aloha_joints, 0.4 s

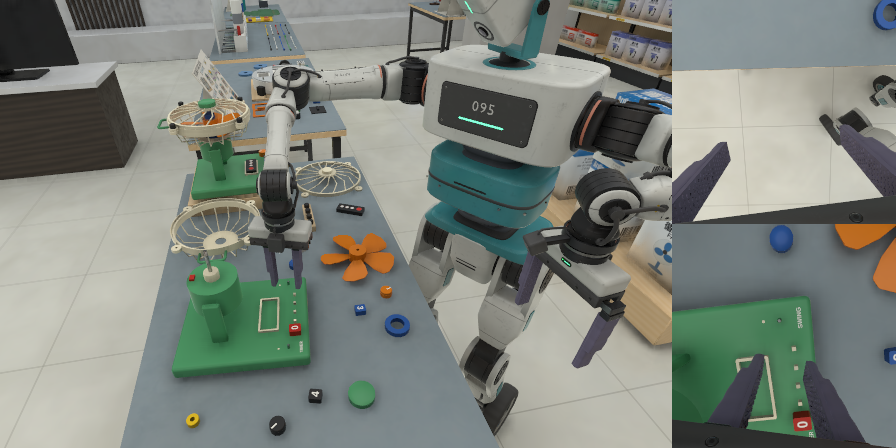R joints 94 37 -113 84 -85 69 11, 522 -226 96, 1 0 -100, -58 82 -1, 46. L joints 110 70 -109 128 95 -86 29, 350 285 207, 0 0 -100, -46 -89 0, 128. Torso joints 385. Base. Camera 916 352 756, -57 -58 -59, -70 71 -2
[1.920, 1.214, -1.901, 2.234, 1.665, -1.498, 0.512, 1.00, 1.635, 0.649, -1.975, 1.475, -1.488, 1.204, 0.189, 0.36, 0.385, 0.000, 0.000, 0.000]

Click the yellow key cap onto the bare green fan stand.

[1.919, 1.213, -1.902, 2.235, 1.662, -1.497, 0.515, 1.00, 1.698, 1.023, -2.053, 1.754, -1.568, 1.195, 0.486, 0.36, 0.386, 0.000, 0.000, 0.000]
